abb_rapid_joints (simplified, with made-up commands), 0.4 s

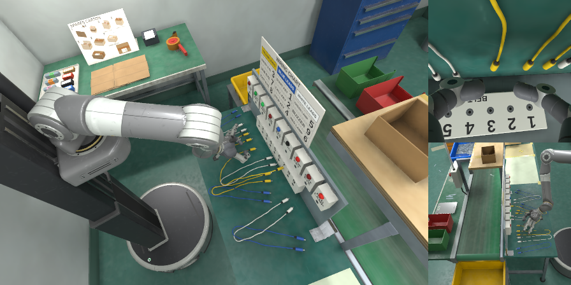R joints 39 89 23 109 6 -65 -99, 603 -70 802, 75 -2 -66, 13 99 11, 34, tips 0 -30 158, 30 125 157, 0 27 160, -30 125 157. Torso joints 987. Base. Camera 286 -576 1781, 17 53 -83, 87 -48 -13
MoveAbsJ [39.3,89.2,22.6,109.1,6.3,-65.3,-99.2], v10, fine, tool0;
g_MoveTo 34.3;
Set_thumb [0.0,-30.1,158.2];
Set_index [30.3,124.6,157.0];
Set_middle [0.0,27.5,160.3];
Set_ring [-30.3,124.9,156.8];
Set_torso [987.0];
Set_base [0.0,0.0,0.0];

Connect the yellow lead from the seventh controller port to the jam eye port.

MoveAbsJ [37.9,90.5,21.4,104.0,2.0,-60.4,-98.5], v80, fine, tool0;
g_MoveTo 26.9;
Set_thumb [0.0,-25.6,158.2];
Set_middle [0.0,23.0,160.3];
Set_ring [-30.3,125.4,156.5];
Set_base [0.1,0.0,0.0];
